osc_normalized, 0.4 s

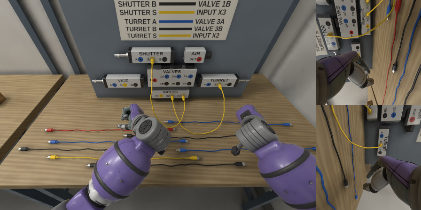R 507 -375 93, 19 -79 -58, 98 22 3, 9, tips 15 30 125, 15 64 125, 6 43 74, -10 40 66. L 506 136 99, 18 80 -57, -98 21 -3, 9, tips 15 -30 124, 15 -64 126, 6 -44 74, -10 -40 66. Base. Head 0 45. Camera 164 0 527, 71 0 -70, 0 -100 0

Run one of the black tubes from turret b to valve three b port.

[0.001, -0.042, -0.111, -0.026, 0.015, -0.215, 0.81, 0.000, 0.000, 0.000, 0.000, 0.000, 0.000, 0.000, 0.000, 0.000, 0.000, 0.000, 0.000, -0.012, 0.018, -0.143, 0.022, 0.020, 0.216, 0.82, 0.000, 0.000, 0.000, 0.000, 0.000, 0.000, 0.000, 0.000, 0.000, 0.000, 0.000, 0.000, 0.000, 0.000, 0.000, 0.000, 0.000]
